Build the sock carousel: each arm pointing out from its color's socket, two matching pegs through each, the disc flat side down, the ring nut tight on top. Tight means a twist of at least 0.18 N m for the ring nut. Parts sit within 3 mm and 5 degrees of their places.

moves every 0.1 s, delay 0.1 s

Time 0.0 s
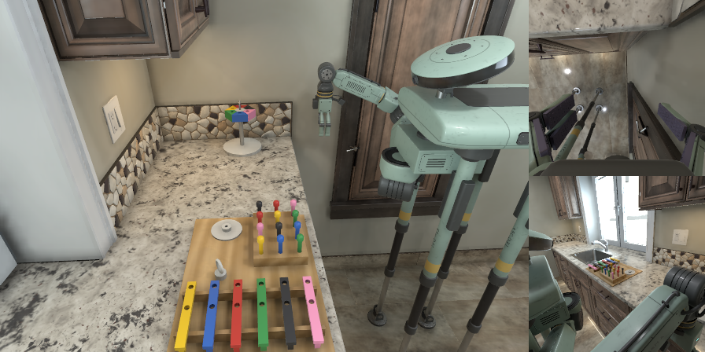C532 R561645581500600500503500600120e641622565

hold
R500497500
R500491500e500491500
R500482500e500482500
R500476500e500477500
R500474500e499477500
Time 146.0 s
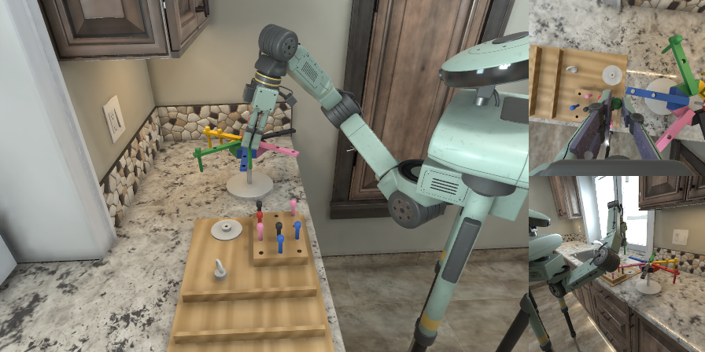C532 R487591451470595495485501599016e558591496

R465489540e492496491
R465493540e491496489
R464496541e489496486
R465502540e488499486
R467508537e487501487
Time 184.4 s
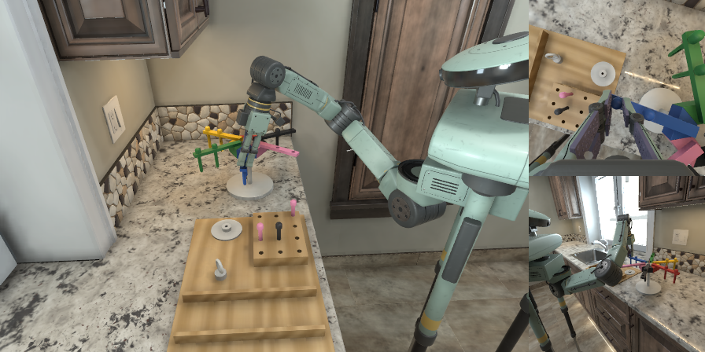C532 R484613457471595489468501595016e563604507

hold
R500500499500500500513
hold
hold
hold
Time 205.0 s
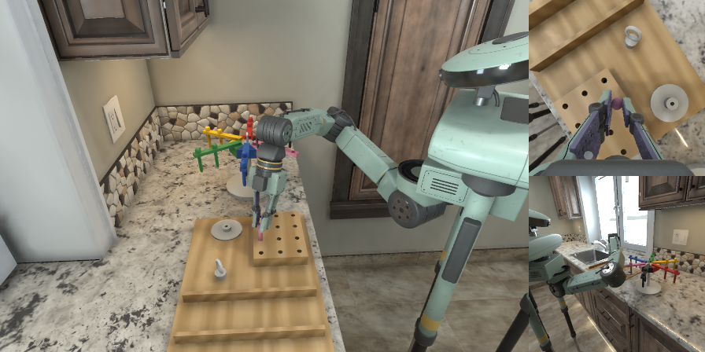C532 R496640420484595473415500553017e557608505

R500479500
R500477500e500487494
R500481500e501489495
R500491500e500495497
Re500499499
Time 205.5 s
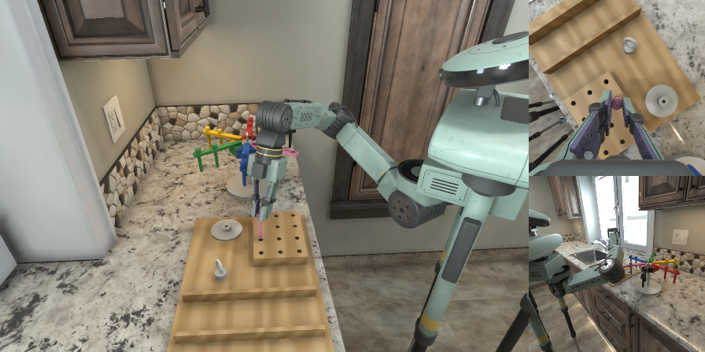C532 R496630420484595474415500553016e557603503

hold
hold
R503494507
R506486515
R509477522
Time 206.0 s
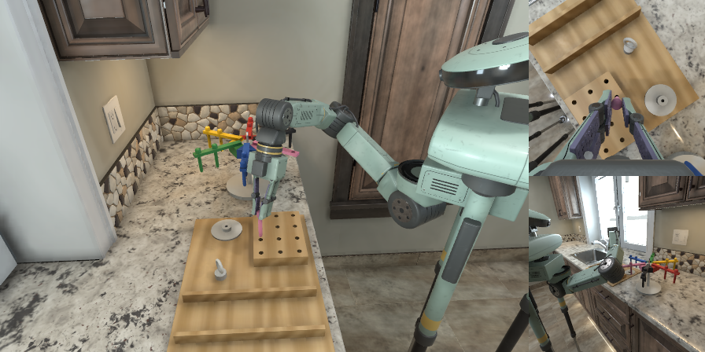C532 R496628422484595474415500553016e559603504

R512471528
R513466532e520492508
R514464533e521490507
R514462535e520490506
R514464536e518492505
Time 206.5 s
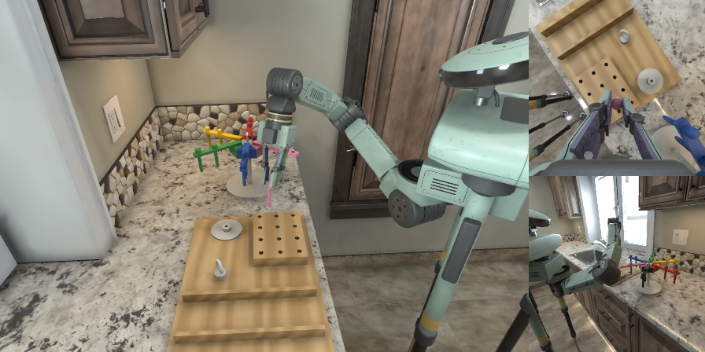C532 R504611437483595473415500553016e570600508

R515468537e518494505
R516469539e519495505
R516473542e518497505
R516478543e519498506
R517485545e527496507
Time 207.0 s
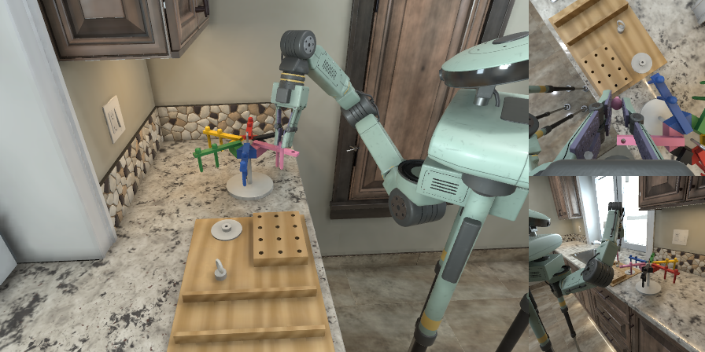C532 R513594458484595473415500552016e580598511

R517492544e535493506
R514500535e532495505
R509505525e522499504
R504507514e512502503
R502506506e505503502
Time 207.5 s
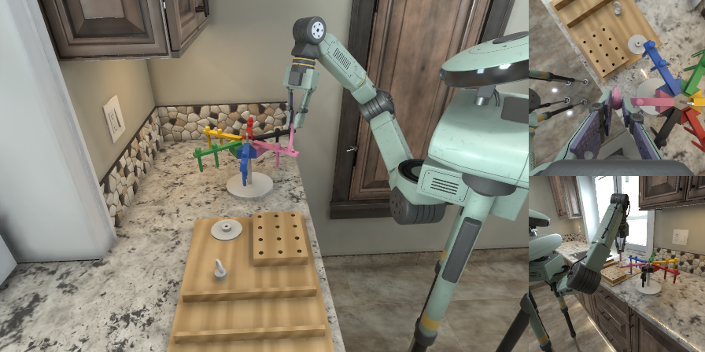C532 R521593477484595473415500553016e594597513

R500505501
R500503500
hold
hold
R501500500503500499500
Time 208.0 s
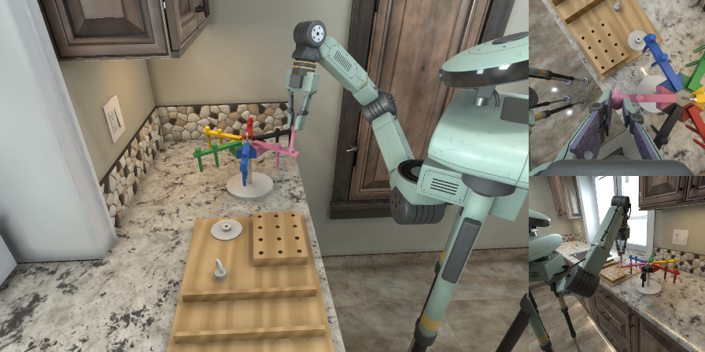C532 R521594477484595473415500553016e594598514

R502500501506501499500e504490496
R503500501508501499500
R504500501508500499500e508486493
R503500501508500499500e509485492
R503499501508501500500
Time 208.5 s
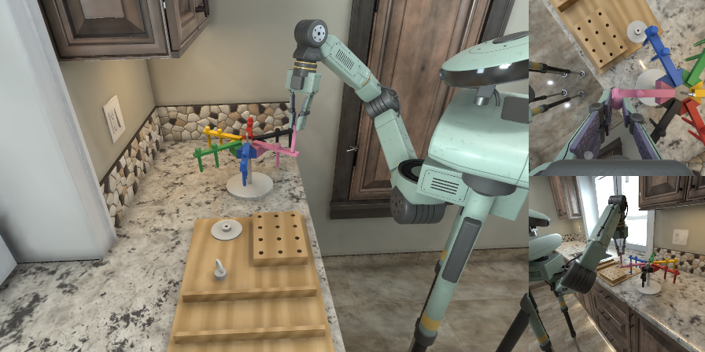C532 R523594478486598485415496553016e597591510

R502500500506501500500
R502500500504500500500e503494496
R501500500502500500500e503495497
R500500500501500500500
hold
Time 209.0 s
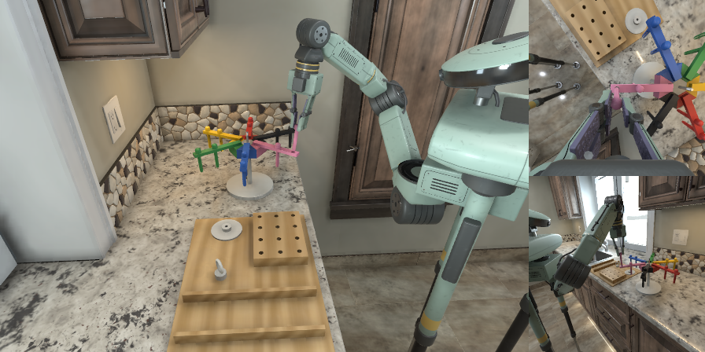C532 R524594478486599494416492553016e599588509

hold
hold
R500501500501500499500
R499502500
R498503500501500499500
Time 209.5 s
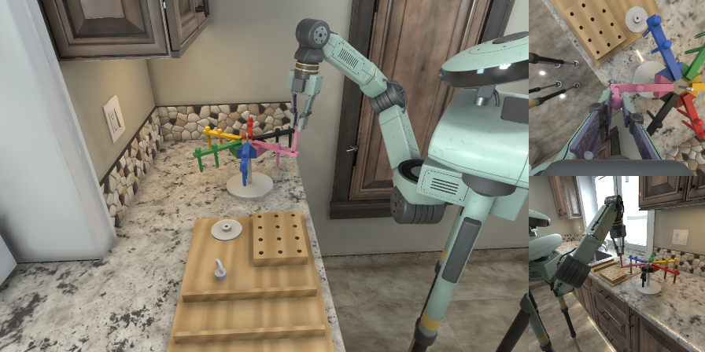C532 R524595478488599495415492553016e598588508

R498504500501500498500
R498505499
R498505499501500498500e499498498
R498506499501500498500e499497498
R498506499500500498500
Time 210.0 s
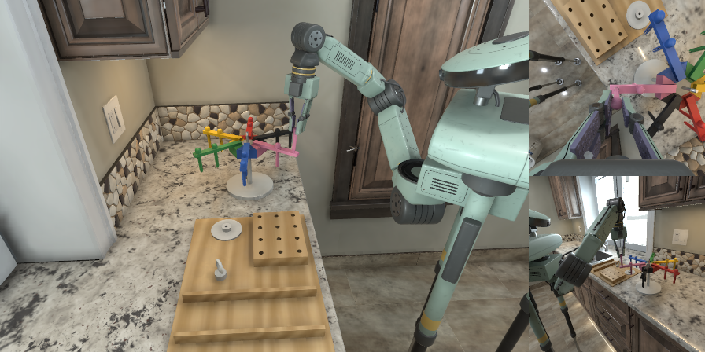C532 R522597477491600496415494553016e597587508

R498507499500500498500
R498509499501500498500
R498511499
R498514500501500498500
R498515500
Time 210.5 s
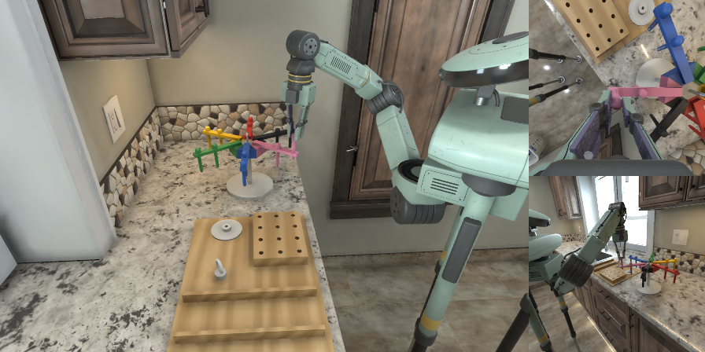C532 R521603477495600497415497553016e596589509

R499516499500500498500e501504502
R499515500
R499514500500500499500
R499511500
R500509500
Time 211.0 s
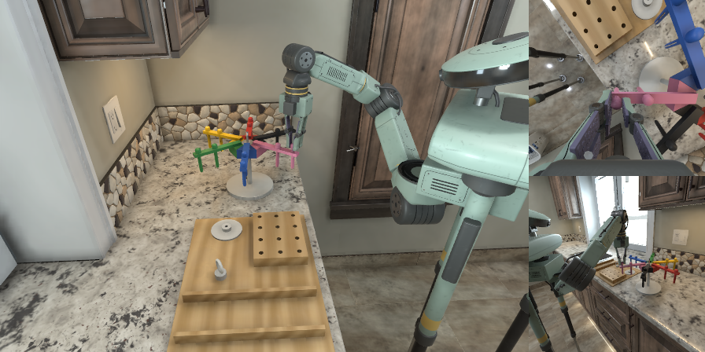C532 R521611477497600497415499553016e596592510

R500506500
R500503500
hold
hold
hold
R500500500501500499526
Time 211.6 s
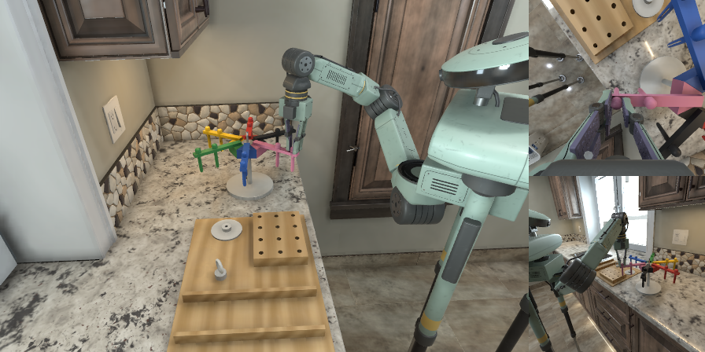C532 R521612477497600497415499553016e596593511

hold
R499500500500500500500
hold
R500500500
hold
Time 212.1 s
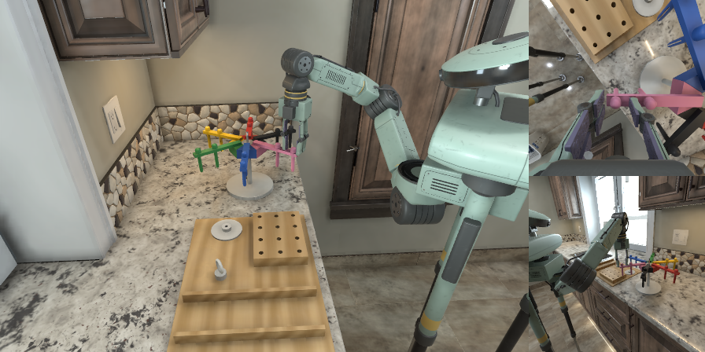C532 R521612477498600498415499553042e596592511

R499497498500502500500
R497491496500504500500
R493489490500510500500e496485490
R488493484500518500500e492482487
R483497480500524499500e481491491
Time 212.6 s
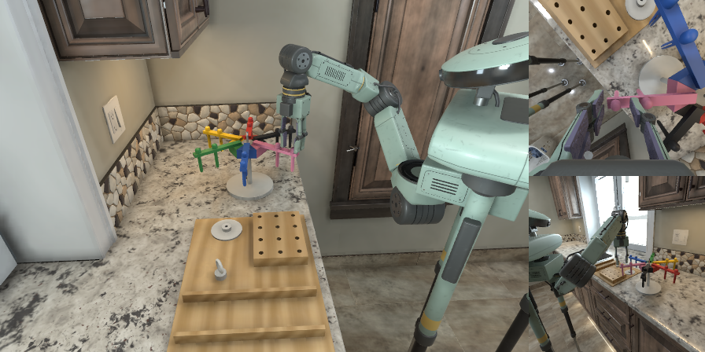C532 R517609473497600498424499565042e593587507

R481500478499526499500e471502495
R481501478499528499500e474500493
R483501480500528499500e477498492
R484501480500528499500e475501492
R483503482500527499500e477502492
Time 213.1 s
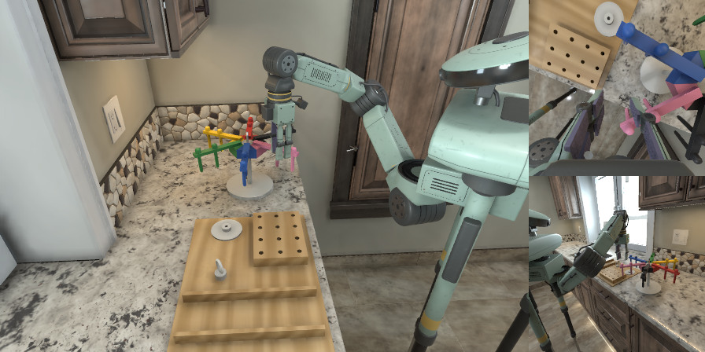C532 R507609462499600498466501594042e579586504

R483504483500528499500e478502491
R484504482500528499500e478503492
R485505483499528499500e477506493
R485505484499528499500e482502491
R485506484500528499500e482502490
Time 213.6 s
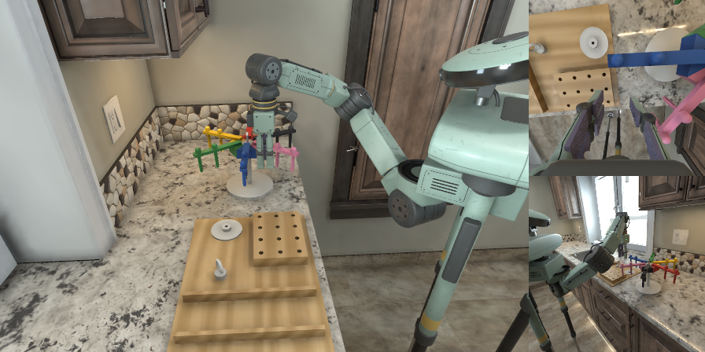C532 R498612453501600498518502598042e566588499

R485507484500527499500e482503491
R484508485499527499500e485501491
R484509487499528499500e483506492
R485510487500528499500e485505492
R485511486500528499500e488502492
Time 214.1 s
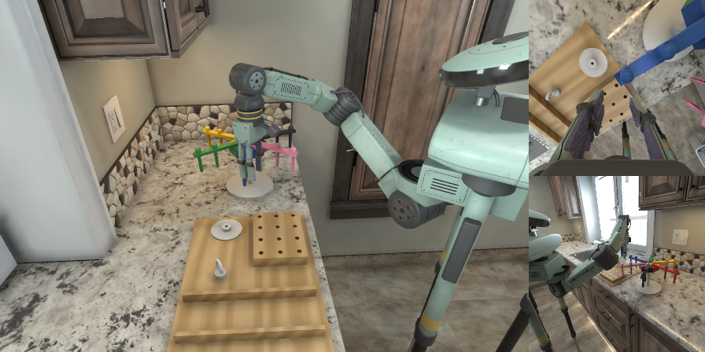C532 R489616445502600497565501576042e557590494

R485512487499528500500e486507494
R485513488499528500500e487509495
R485515489499528500500e490505495
R486515490499527500500e488510497
R487517491499528500500e488511498
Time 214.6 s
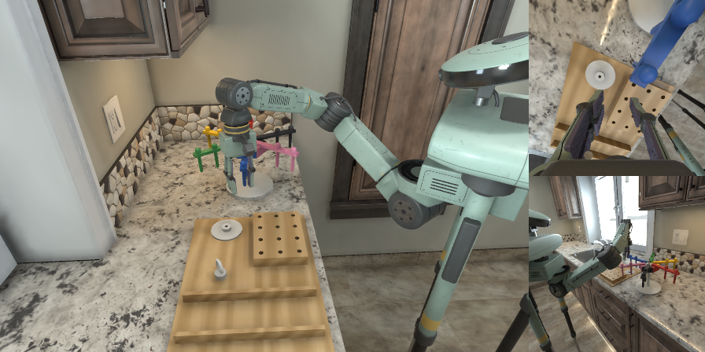C532 R481623439501600495594501533042e550593492

R487519492499528499500e493506497
R487520493499528500500e495504498
R488520495499528500500e492513501
R489522497499527500500e493514503
R489524498499527500500
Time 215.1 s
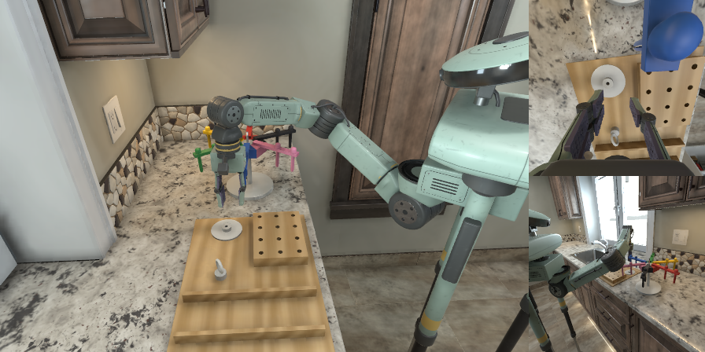C532 R474635436499600493598500482042e545599491

R491525499499528501500
R492525501499527501500
R493524504499524501500
R496521504499519500500
R498515503500514500500
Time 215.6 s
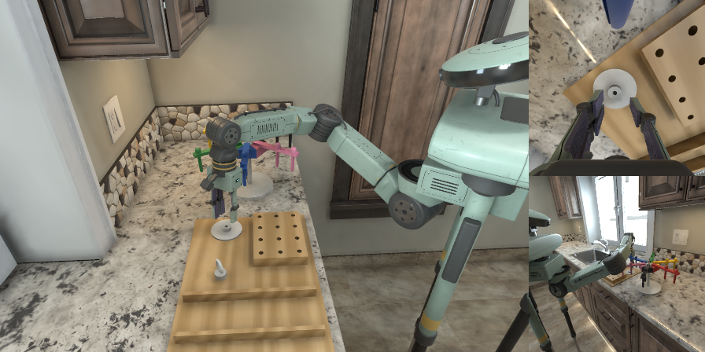C532 R470648437495600493580500439042e546602494

R499509502500508500500
R499505500
R500503500
hold
hold
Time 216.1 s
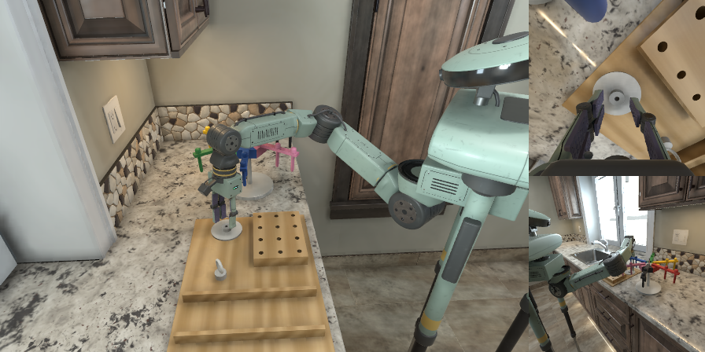C532 R470651438494600493575500434042e546603494

R500507500e502496500
R500512499e503496500
R500511499e502498500
R500508500
hold
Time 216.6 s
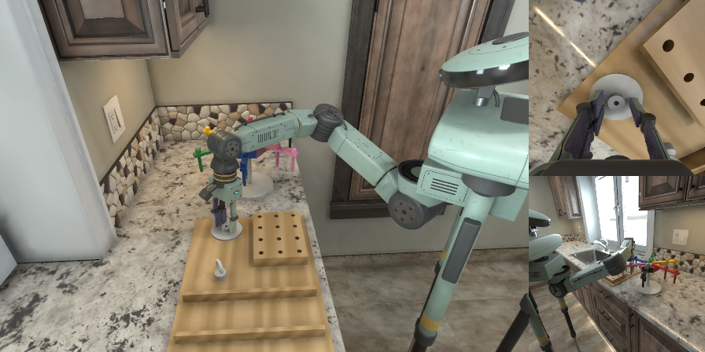C532 R470655438494600493575500434042e546602494

R500501500
hold
hold
R500500500500500500479
hold
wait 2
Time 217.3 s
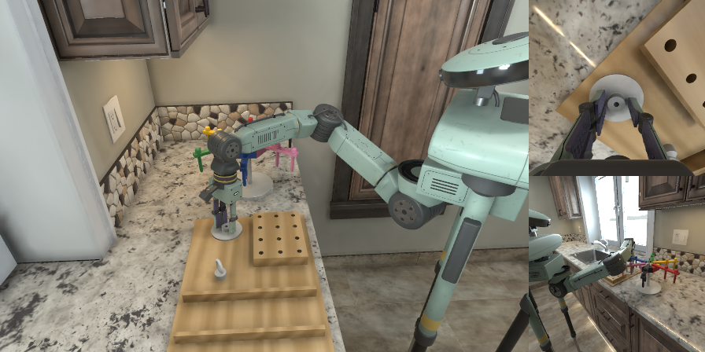C532 R470655438494600493575500434030e546602494

hold
hold
hold
R500500500500501500494
R500497500
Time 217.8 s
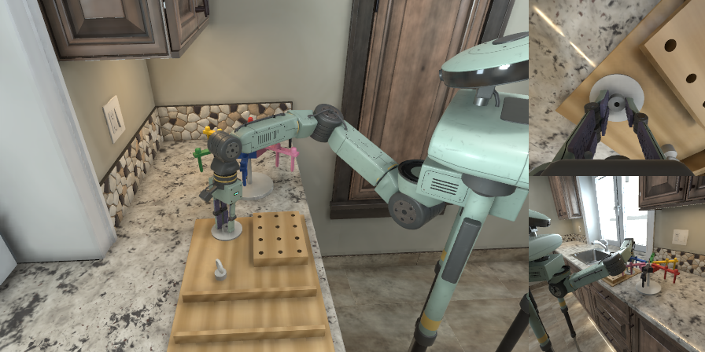C532 R470656438494600494575500434026e546602494

R500490500
R500484500
R500482500
R500486500
hold
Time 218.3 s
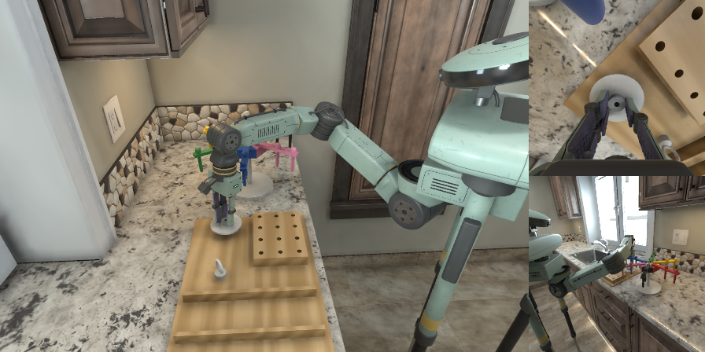C532 R470648438494600494574500433026e547599493

hold
R500500500
hold
R499495502
R498486507500499501500
R496474511500499502500
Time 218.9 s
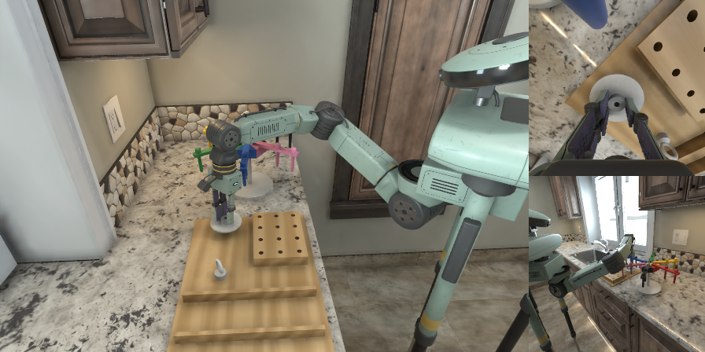C532 R469647438494600493575500433026e547599493

R493463514501500503500e500496498
R490455515501502504500
R489452517500505505500
R491450521500507506500
R494452524501507507500e512480495
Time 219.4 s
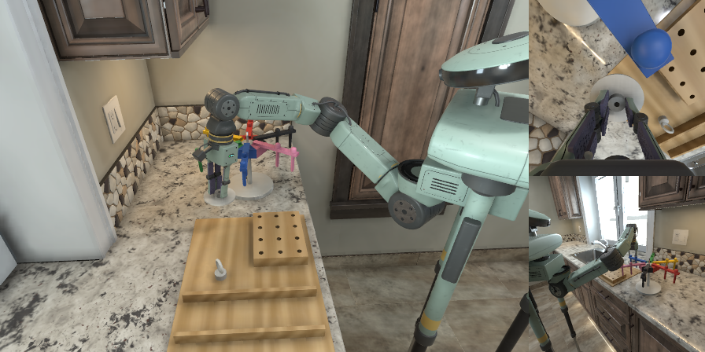C532 R465624447487599494572506430026e549593491

R496453530501508507500e512486499
R501459534500509507500e511494505
R505466541499509505500e515495510
R510473545499509503500e519494511
R514480548499508501500e520495512
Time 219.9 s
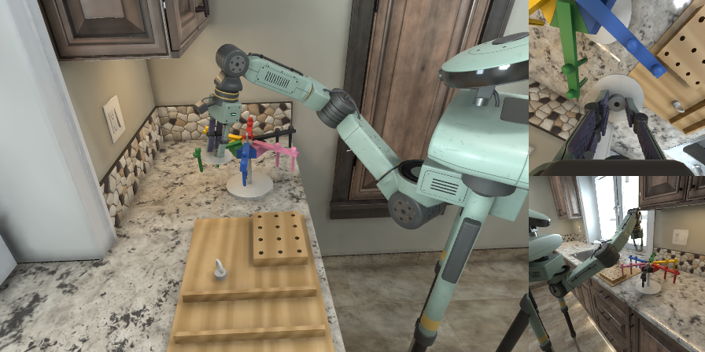C532 R466602465475597497559513420026e557588493

R518489549499508499500e521498514
R521498549498508496500e519501514
R524504548498507492500e514503512
R522508541499504490500e507503507
R518509531500502490500
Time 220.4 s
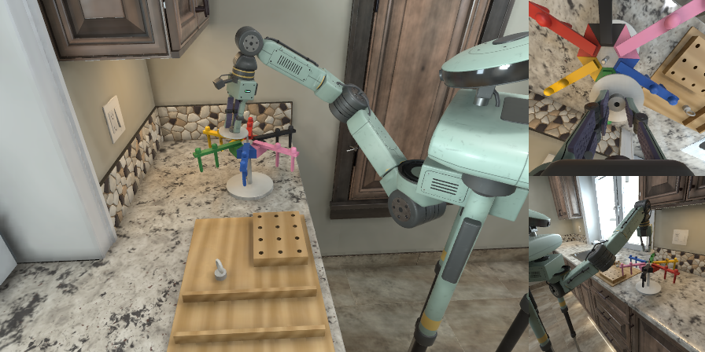C532 R479599491481598497548506412026e566588499

R512507520500500492500
R507505511500500495500
R504503505500500497500
R502502502
hold
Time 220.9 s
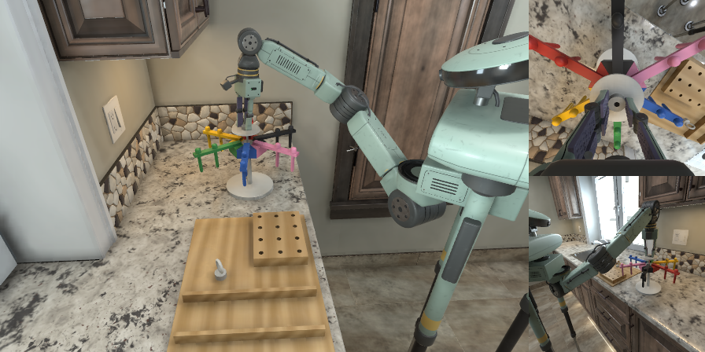C532 R484602499492600496548500412026e566589500

hold
hold
R501501500
R502503500
R502504500
R501505500
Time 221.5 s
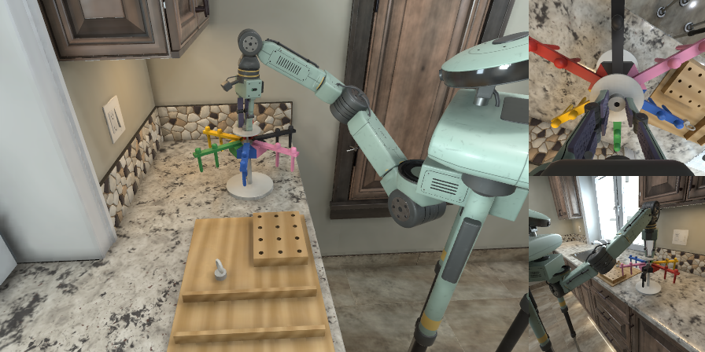C532 R485603499492600496548501412026e567590501

R500510501e504502504
R500515501e505504506
R500515500e504505506
R500514500500500499505
R500508500500500499504
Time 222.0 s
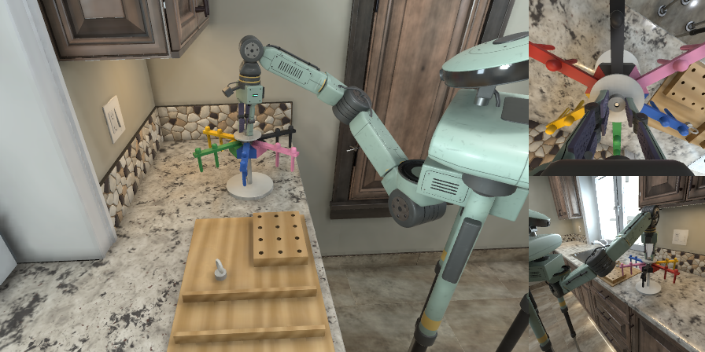C532 R485609499492600496548501412025e569592503

R500501500
hold
hold
R500500500
hold
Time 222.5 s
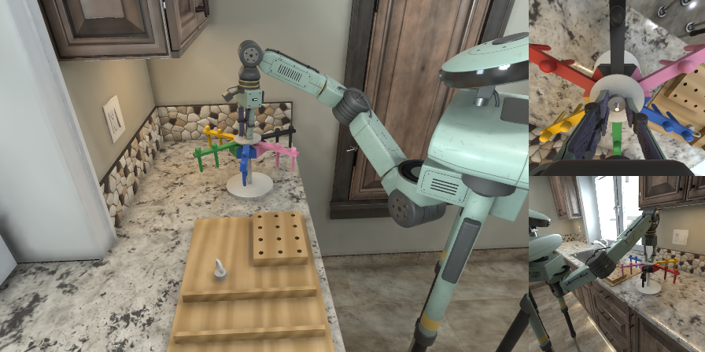C532 R485610499492600496548500412025e569592504

hold
hold
hold
hold
hold
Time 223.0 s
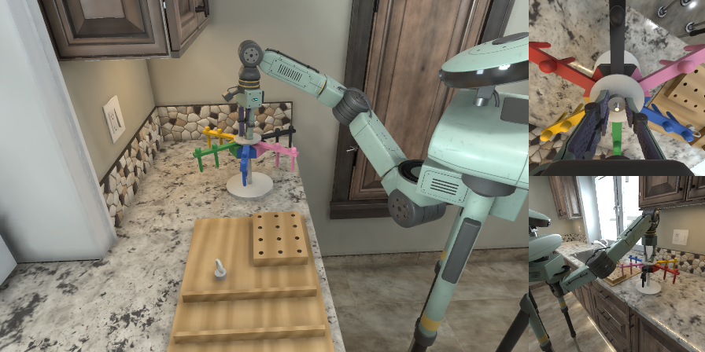C532 R485610499492600496548500412025e569592504

hold
hold
hold
hold
hold
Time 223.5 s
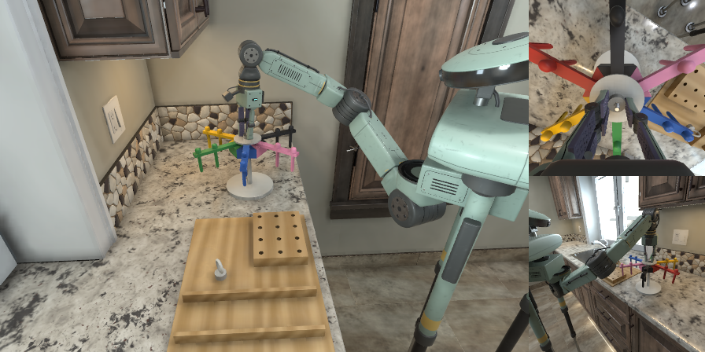C532 R485610499492600496548500412025e569592504

hold
hold
hold
hold
hold
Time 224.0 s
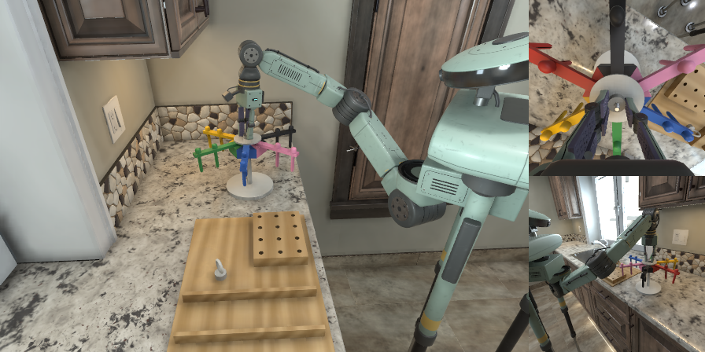C532 R485610499492600496548500412025e569592504

hold
hold
hold
hold
hold
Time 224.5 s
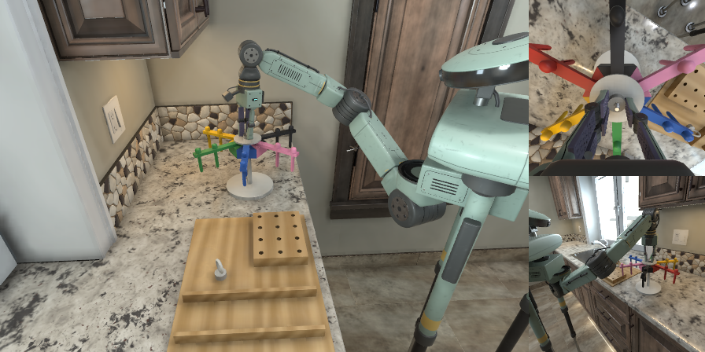C532 R485610499492600496548500412025e569592504

hold
hold
hold
hold
hold
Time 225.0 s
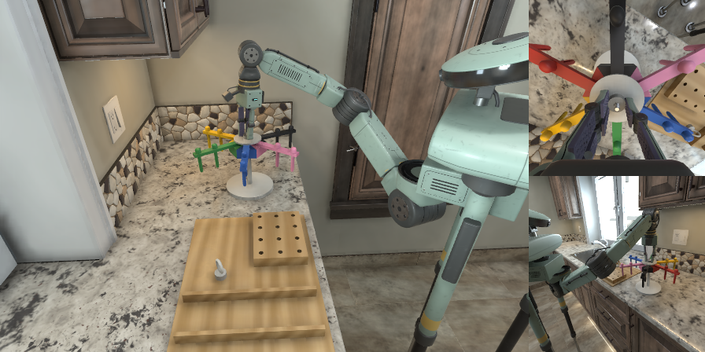C532 R485610499492600496548500412025e569592504

hold
hold
hold
hold
hold
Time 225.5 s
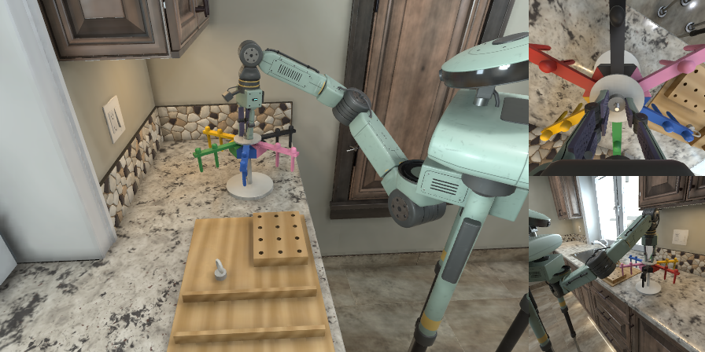C532 R485610499492600496548500412025e569592504

R500500500500500500518
hold
hold
hold
hold
hold
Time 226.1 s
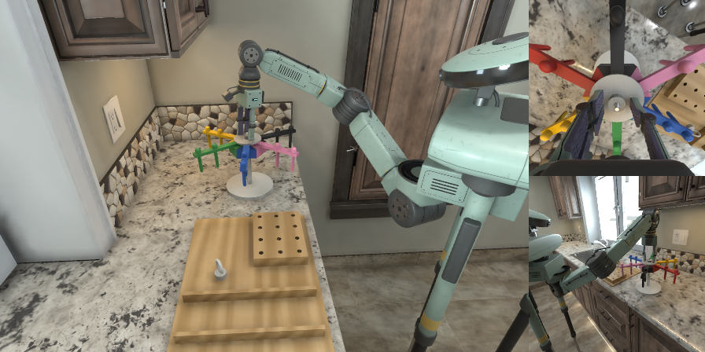C532 R485610499492600496548500412043e569592504

R500497500500500501500
R499488500501499503500
R498477497502495506500
R494469489505490511500
R488466480508485514500
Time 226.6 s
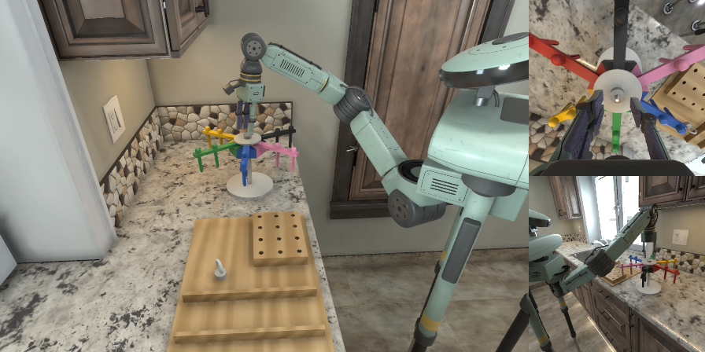C532 R483602497483599499554508416043e570589502

R483470468509481513500e499487490
R479478459509479510500e491488486
R477486454510477507500
R477494452509476503500
R478501450509476499500
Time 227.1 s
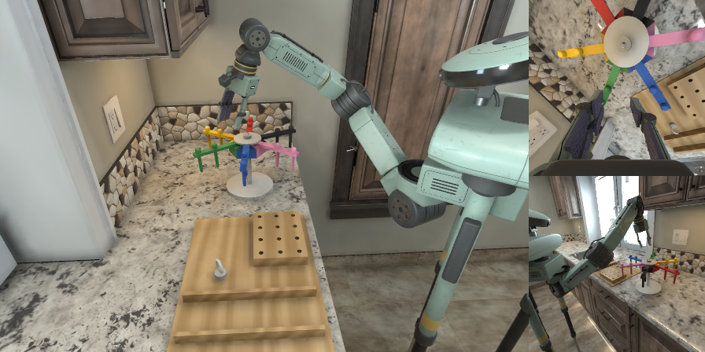C532 R471591476467594506579531448043e563584494

R479506451508476496500
R481509451507475494500
R483513452507475493500
R485517453506475492500
R486519453504475491500
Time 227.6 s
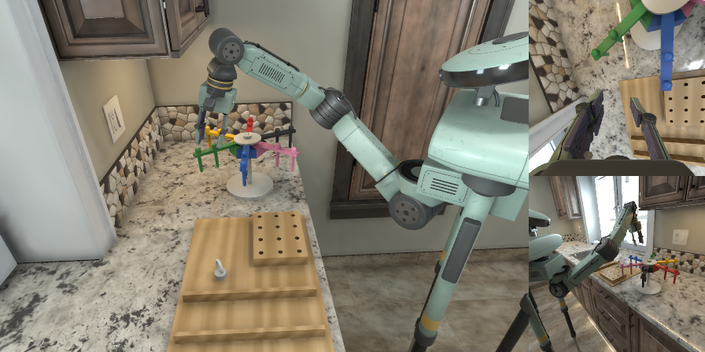C532 R460597450476597505597524494043e544586478

R487522454503475490500
R490525455503475490500e475510465
R492528455502475491500e478511467
R493530456501476492500e480515470
R495533458500477493500e482518475
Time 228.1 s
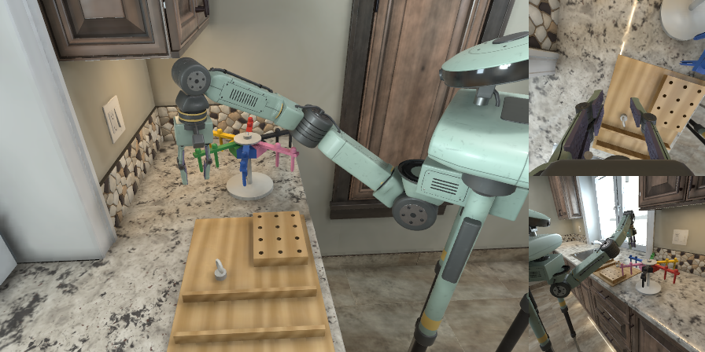C532 R454611425493600501592506540043e529593460

R498534461500478494500e486518481
R500533467500481496500
R502528475499486498500
R502520484499491500500
R502511491500495500500
